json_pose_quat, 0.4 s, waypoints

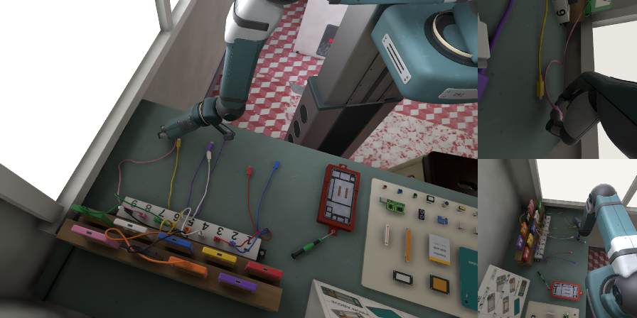R -90 -560 819, -54 -32 -78, 40 -91 9, 2, tips 18 34 106, 18 57 108, 7 45 63. Base. Camera 414 -503 1599, -43 14 -89, 18 98 7
{"arm": {"position": [-0.090, -0.560, 0.819], "rotation": [0.112, 0.925, 0.180, -0.316], "gripper": 0.002, "thumb": [0.018, 0.034, 0.106], "index": [0.018, 0.057, 0.108], "middle": [0.007, 0.045, 0.063]}, "base": [0.000, 0.000, 0.000]}

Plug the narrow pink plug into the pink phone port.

{"arm": {"position": [-0.063, -0.567, 0.854], "rotation": [0.153, 0.957, 0.093, -0.227], "gripper": 0.000, "thumb": [0.019, 0.039, 0.104], "index": [0.019, 0.051, 0.105]}, "base": [0.000, 0.000, 0.001]}
